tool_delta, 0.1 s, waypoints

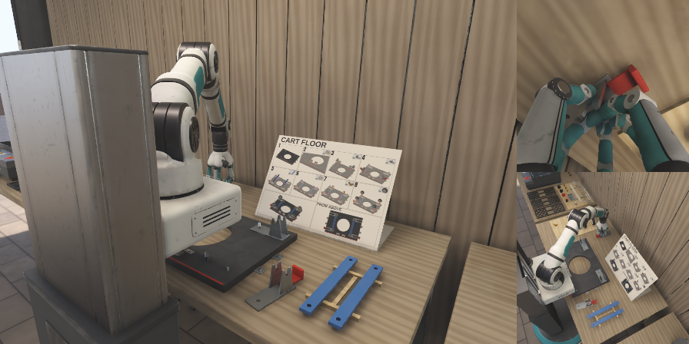R -149 430 1274, 0 100 0, -80 0 60, 26, tips 0 -28 147, 4 0 134, 6 16 142, -6 16 142, -6 0 135. Base. Camera 464, 0 28 96, 100 -1 0

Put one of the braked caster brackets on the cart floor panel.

R499500499500501500485t500535477i484503488m489470478r511470478l517503487 B500500500
